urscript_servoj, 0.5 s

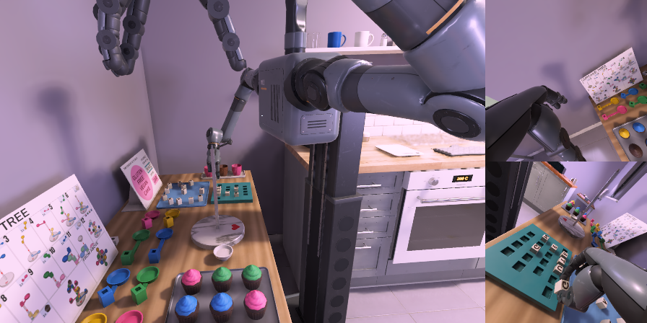R joints -28 97 -37 93 -17 44 40, 258 -457 78, -1 1 -100, 27 96 0, 6, tips 16 30 123, 25 60 125, 6 45 63, -14 43 56. L joints -23 81 67 122 95 -97 20, 391 463 571, 0 0 -100, -100 0 0, 96, tips 17 13 122, 29 -106 123, 6 -107 125, -18 -107 121. Torso joints 790. Base. Camera 395 752 549, -21 -93 -31, -97 23 -3
servoj([-0.4865, 1.6995, -0.6532, 1.6242, -0.2993, 0.7759, 0.6930]) # right
rq_move(239) # right
set_thumb([0.016, 0.030, 0.123]) # right
set_index([0.025, 0.060, 0.125]) # right
set_middle([0.006, 0.045, 0.063]) # right
set_ring([-0.014, 0.043, 0.056]) # right
servoj([-0.3980, 1.4188, 1.1608, 2.1264, 1.6535, -1.6890, 0.3527]) # left
rq_move(0) # left
set_thumb([0.017, 0.013, 0.122]) # left
set_index([0.029, -0.106, 0.123]) # left
set_middle([0.006, -0.107, 0.125]) # left
set_ring([-0.018, -0.107, 0.121]) # left
set_torso([0.790])
set_base([0.000, 0.000, 0.0000])

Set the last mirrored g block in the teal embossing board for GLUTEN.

servoj([-0.6795, 1.6538, -0.5367, 1.6918, -0.0984, 0.5965, 0.6543]) # right
rq_move(255) # right
set_thumb([0.020, 0.042, 0.120]) # right
set_index([0.024, 0.050, 0.121]) # right
set_ring([-0.013, 0.043, 0.056]) # right
set_base([0.000, 0.000, 0.0003])
